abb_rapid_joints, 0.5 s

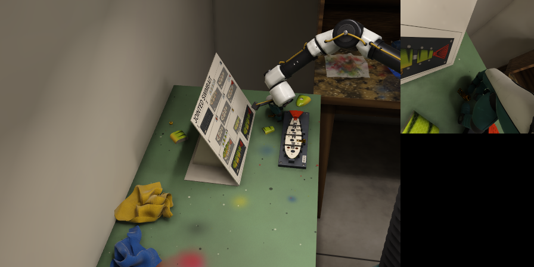R joints -47 118 71 -98 59 -79, 343 -656 -3, -20 -4 -98, -8 -99 6, 12, tips 17 28 106, 17 66 107, 6 44 74, -10 40 66, -21 39 59. Torso joints 270. Base. Camera 1070 803 1226, -21 -75 -63, -95 31 -5
MoveAbsJ [-46.6,117.6,71.3,-97.7,58.6,-78.8], vmax, fine, tool0;
g_MoveTo 11.5;
Set_thumb [16.8,28.4,105.9];
Set_index [17.4,66.1,107.5];
Set_middle [5.8,43.7,74.4];
Set_ring [-9.6,39.8,65.9];
Set_little [-21.4,39.2,59.4];
Set_torso [269.8];
Set_base [0.0,0.0,0.0];

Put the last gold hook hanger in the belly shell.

MoveAbsJ [-46.9,117.6,71.2,-97.6,58.4,-78.8], vmax, fine, tool0;
g_MoveTo 2.6;
Set_thumb [17.9,33.4,105.9];
Set_index [18.1,58.0,107.6];
Set_middle [5.7,43.8,74.5];
Set_little [-21.3,39.2,59.4];
